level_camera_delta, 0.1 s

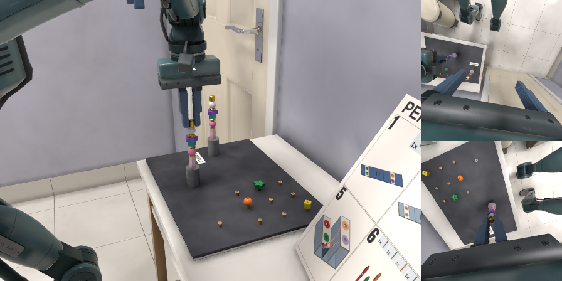R -46 286 699, 0 100 -1, -97 0 -25, 12. L -169 80 894, 0 100 0, -32 0 95, 110. Base. Camera 1210, -1 43 90, 100 3 0

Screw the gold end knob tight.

R500500500500491500515 L500500500 B500500500
